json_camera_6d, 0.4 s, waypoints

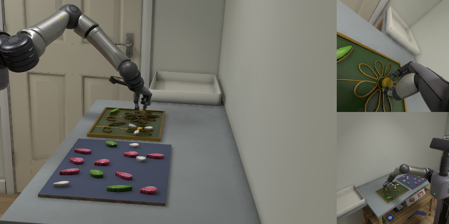R -109 -9 1612, -6 95 29, 60 -20 77, 14, tips 13 21 104, 12 56 105, 6 38 53, -8 36 47. Base. Camera 520, 5 -95 -30
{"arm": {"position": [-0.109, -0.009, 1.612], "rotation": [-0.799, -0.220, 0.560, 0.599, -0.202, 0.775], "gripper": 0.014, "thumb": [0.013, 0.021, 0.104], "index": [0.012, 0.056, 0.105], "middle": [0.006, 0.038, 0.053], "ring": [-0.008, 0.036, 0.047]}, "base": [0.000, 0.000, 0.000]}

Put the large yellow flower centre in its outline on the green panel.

{"arm": {"position": [-0.109, 0.003, 1.622], "rotation": [-0.801, -0.221, 0.557, 0.597, -0.205, 0.776], "gripper": 0.000, "thumb": [0.014, 0.031, 0.102], "index": [0.015, 0.046, 0.103], "middle": [0.006, 0.037, 0.053], "ring": [-0.008, 0.035, 0.048]}, "base": [0.000, 0.000, 0.000]}
